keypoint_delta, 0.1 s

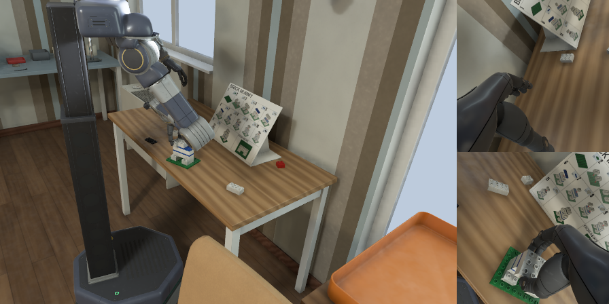R -196 668 1362, -1 100 1, 54 0 84, 41, tips 15 18 124, 23 75 125, 6 74 125, -10 43 56, -22 42 51. L -279 563 1898, 0 100 0, -98 0 19, 96, tips 15 12 123, 21 -106 124, 4 -106 125, -13 -107 122, -28 -104 102. Base. Camera 765, 3 46 89, 100 -6 0

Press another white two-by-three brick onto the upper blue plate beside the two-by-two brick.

R499502498510501514496500491t501504499i500499500m500499500r500500500l500500500 L500500501 B500500500
